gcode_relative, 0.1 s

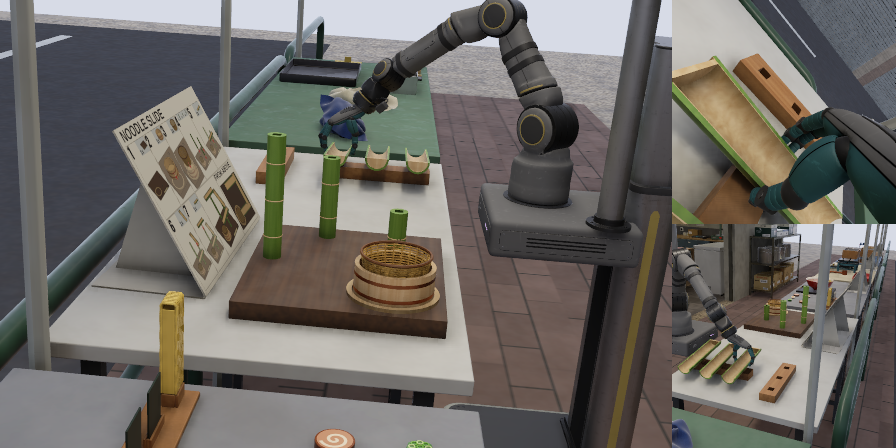R 515 -213 68, 0 0 -100, 100 0 0, 51, tips 15 7 105, 18 71 105, 3 71 105. Base. Camera 399 1877 582, 5 -95 -32, -100 -7 6

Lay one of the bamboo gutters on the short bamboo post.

G91 G1 X0.0 Y0.0 Z0.0 A0.0 B0.0 C0.0 S34.5
M100 (thumb) 0.2 2.1 0.0
M100 (index) 0.0 -1.1 0.0
M100 (middle) -0.2 -1.2 0.0
